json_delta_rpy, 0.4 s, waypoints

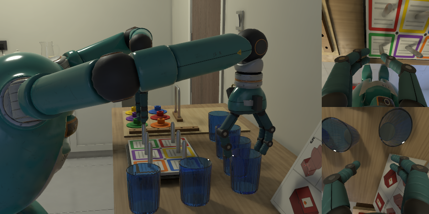R 586 -388 138, -1 3 -100, 97 25 0, 70, tips 0 -44 145, 12 43 146, -12 43 146. L 388 32 115, 0 -2 -100, 1 -100 2, 24, tips 0 21 145, 12 -20 147, -12 -20 146. Base. Camera 294 -1209 436, 12 97 -22, 99 -13 -1

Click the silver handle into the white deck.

{"right": {"position": {"x": 0.2, "y": -0.1, "z": 0.4}, "rotation": {"roll": 0.6, "pitch": -0.1, "yaw": -0.1}, "thumb": {"thumb_x": 0.0, "thumb_y": -0.6, "thumb_z": 0.5}, "index": {"index_x": 0.0, "index_y": 0.4, "index_z": 0.0}, "middle": {"middle_x": 0.0, "middle_y": 0.5, "middle_z": 0.7}}, "left": {"position": {"x": -0.7, "y": -12.1, "z": 17.4}, "rotation": {"roll": 0.9, "pitch": 0.1, "yaw": 0.0}, "grip": 0.20, "thumb": {"thumb_x": 0.0, "thumb_y": 1.0, "thumb_z": 0.4}, "index": {"index_x": 0.0, "index_y": -0.7, "index_z": 0.4}, "middle": {"middle_x": 0.0, "middle_y": -0.2, "middle_z": 0.0}}, "base": {"forward": 0.0, "left": 0.3, "turn_left": 0.0}}
